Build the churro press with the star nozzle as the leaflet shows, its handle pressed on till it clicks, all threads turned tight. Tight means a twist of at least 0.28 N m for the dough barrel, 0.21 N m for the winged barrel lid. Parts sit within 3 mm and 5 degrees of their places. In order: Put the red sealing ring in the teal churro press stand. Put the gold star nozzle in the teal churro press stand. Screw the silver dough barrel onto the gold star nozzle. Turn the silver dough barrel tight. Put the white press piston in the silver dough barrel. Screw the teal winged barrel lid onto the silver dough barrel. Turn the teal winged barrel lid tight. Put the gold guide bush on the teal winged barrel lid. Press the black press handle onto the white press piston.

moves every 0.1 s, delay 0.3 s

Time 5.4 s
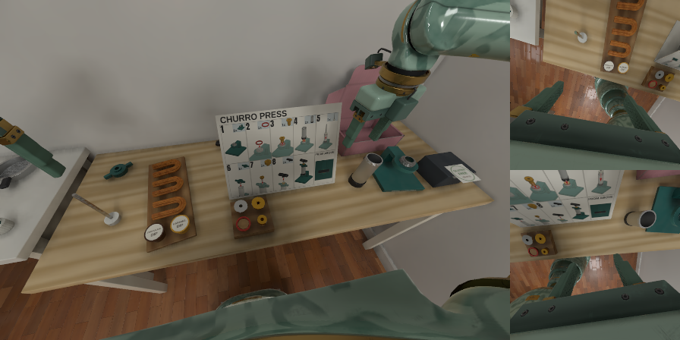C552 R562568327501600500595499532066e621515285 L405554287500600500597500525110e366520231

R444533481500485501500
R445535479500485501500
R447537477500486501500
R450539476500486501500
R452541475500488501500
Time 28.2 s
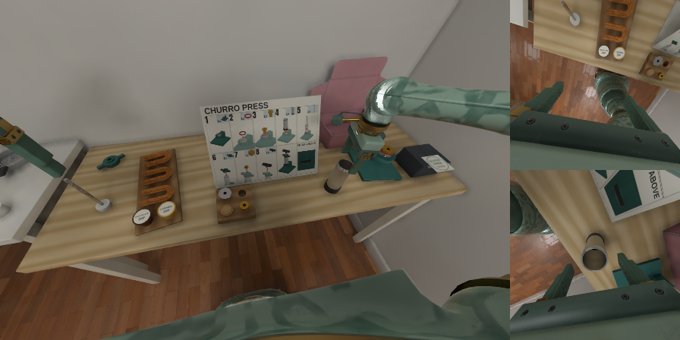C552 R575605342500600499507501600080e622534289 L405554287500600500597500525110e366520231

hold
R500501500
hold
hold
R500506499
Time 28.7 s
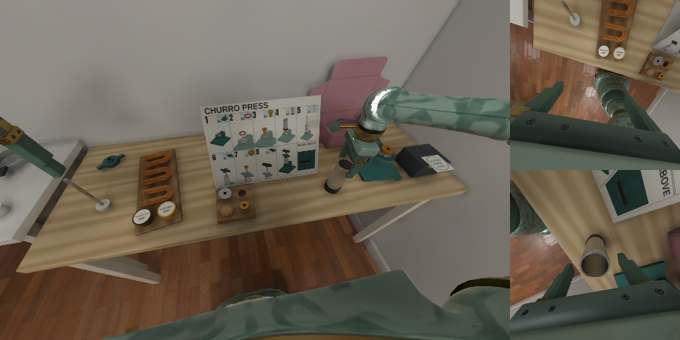C552 R575609342500600500507500600080e622536289 L405554287500600500597500525110e366520231

R501511499
R501513499
R500512499
R500509499
R500505500501500500463
hold
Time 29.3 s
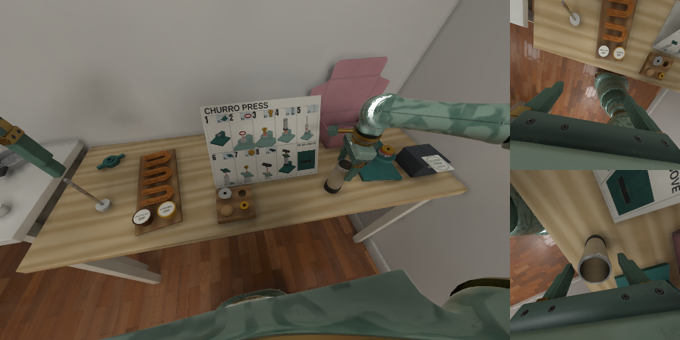C552 R575613342500600499507501600080e621537290 L405554287500600500597500525110e366520231

hold
hold
R501497499500499500500
R502485500500495500500
R504470502500488500500
R514456507500473500500
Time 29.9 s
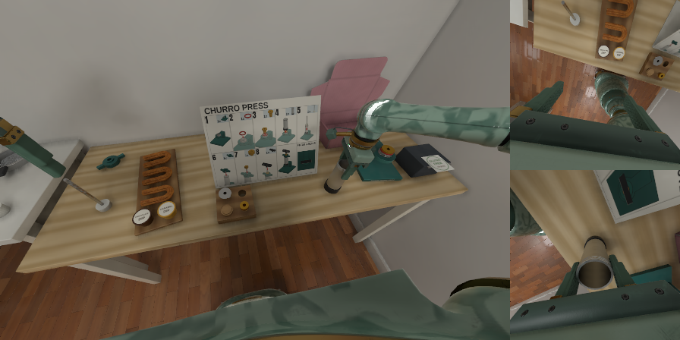C552 R575615342500600500507500600051e621538290 L405554287500600500597500525110e366520231

R526449512500459500500
R535449515500451500500
R538454517500447500500e505490492
R543461518501446500500e503492495
R547469519501446500500e501496498
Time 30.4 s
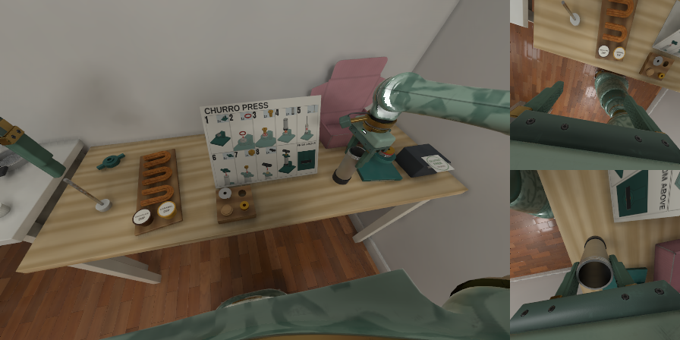C552 R579602343500600500480500598051e624534286 L405555287500600500597500525110e366520231

R552481519500447500500
R556490520500447500500
R557498520501449500500
R555502520501453500500
R545506516501464500500
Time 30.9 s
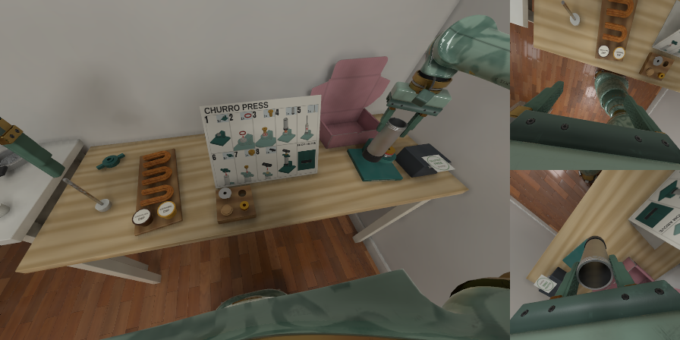C552 R601582353500600500409500541051e625531284 L405554287500600500597500525110e366520231

R531508511501475499500
R516506506501487499500
R506502502
hold
hold
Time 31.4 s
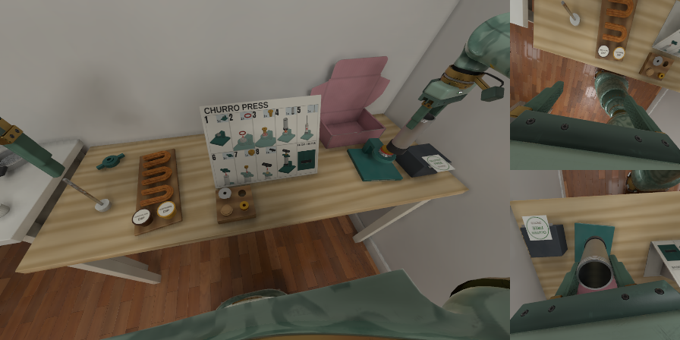C552 R628583363499600500408499461051e620534290 L405554287500600500597500525110e366520231

R497502505500499499500
R495504510
R495505512500499500500
R496504509500499500500
R497504505
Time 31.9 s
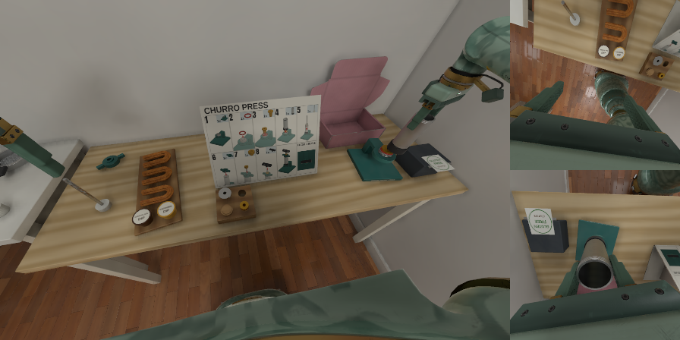C552 R629584364500600500410500457051e619535292 L405554287500600500597500525110e366520231

R499503503
R500505501
R500507500e500508499
R500508499e500512500
R500508499e500510499
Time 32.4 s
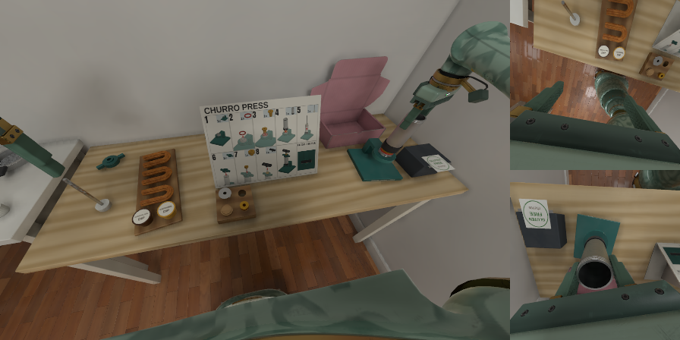C552 R627587368500600500410500456051e615536297 L405554287500600500597500525110e366520231

R500507499e500507500
R500506499e500506500
hold
hold
hold
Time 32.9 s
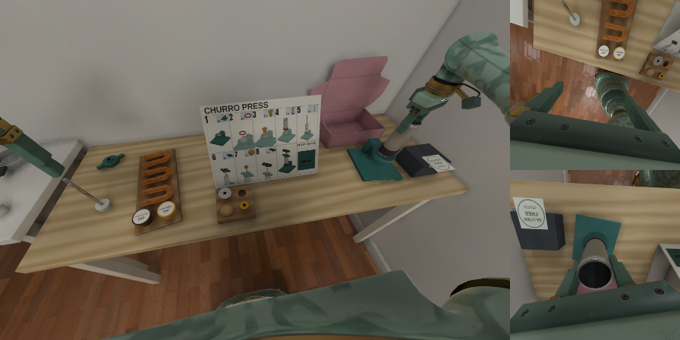C552 R627591368500600500410500456052e615540297 L405554287500600500597500525110e366520231

R501500501500522500500
R500500500501544500500
R500500500501555499500
R501500500500556499500
R501500500500556499500
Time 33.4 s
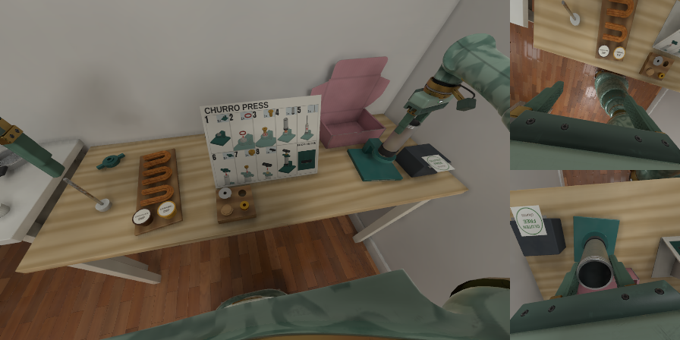C552 R627592368500600500406500465051e615541297 L405554287500600500597500525110e366520231

R500500500500556499500
R500500501500556499500
R500500501500556499500e499495501
R501500501500556499500
R501500500500555499500
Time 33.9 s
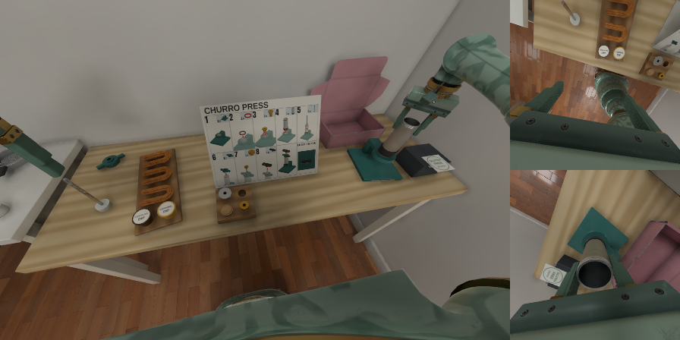C552 R627592368500600500420500560051e615540296 L405554287500600500597500525110e366520231

R501500500500556499500
R500500501499556499500
R500500501499556499500
R500500501499555499500e497494503
R501501501499555499500
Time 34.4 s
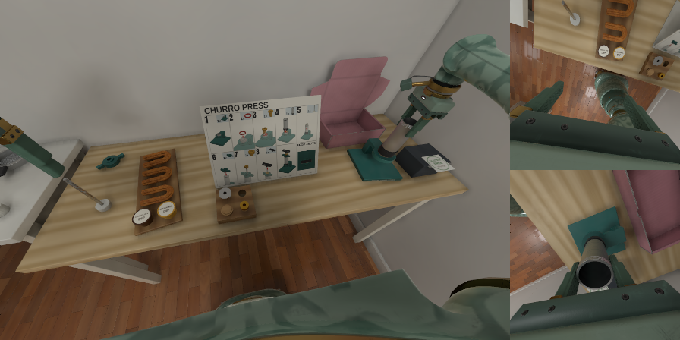C552 R627592368500600500518500598051e616539296 L405554287500600500597500525110e366520231

R501501501499556499500
R501501501499556499500
R500501501500556499500
R500501501500556499500
R501501501500556499500e499495500
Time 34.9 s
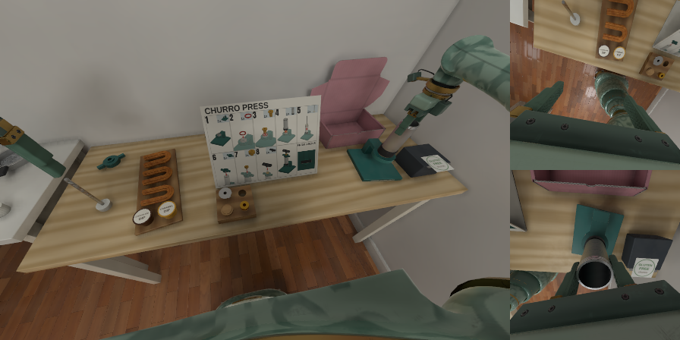C552 R627593368500600500593500538051e615537297 L405554287500600500597500525110e366520231

R501501501500556499500
R501501501500556499500
R501501501500556499500
R501501501500556499500
R501501501500556499500e499495500
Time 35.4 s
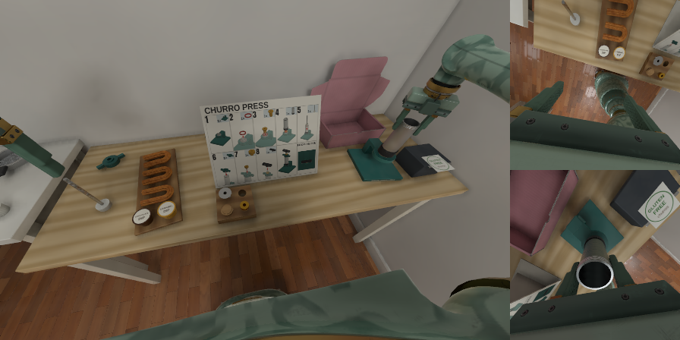C552 R627592368500600500581500442051e615535297 L405554287500600500597500525110e366520231

R501501500500556499500
R501501500500556499500
R501501500499555499500
R501501500499556499500
R500501500499553499500e497493502
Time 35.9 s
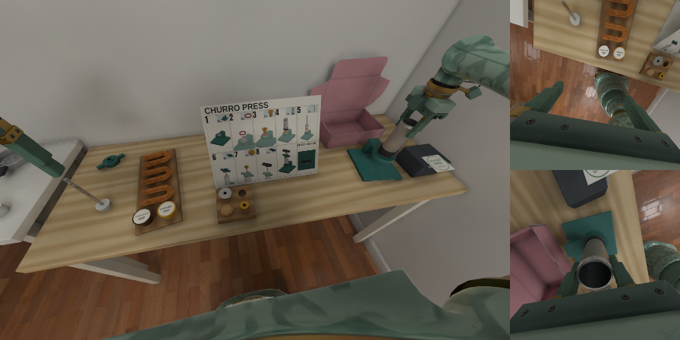C552 R627592368500600500504500400051e615533297 L405554287500600500597500525110e366520231

R500501500499541499500
R500501500499525499500
R500501500499511500500
hold
hold
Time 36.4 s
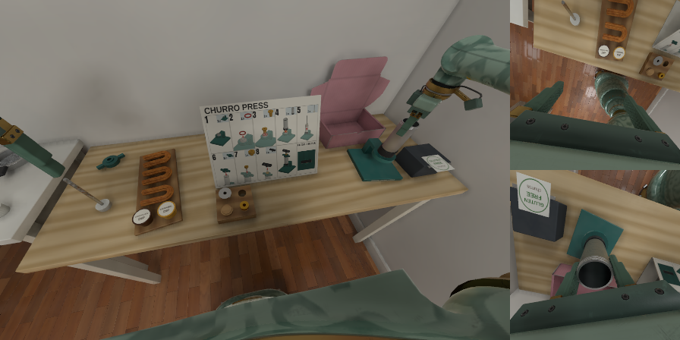C552 R627592368500600501421501439051e615531297 L405554287500600500597500525110e366520231

R500501500500500500517
hold
hold
R500500499
R500499499500496500500
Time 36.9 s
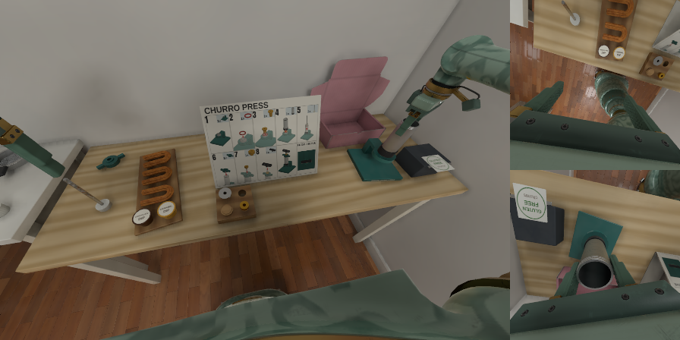C552 R627593368500600501417501444067e615531297 L405554287500600500597500525110e366520231

R501498499500477500500
R501498500499456500500
R500499499499445500500
R500499500500443500500
R501499499500443500500
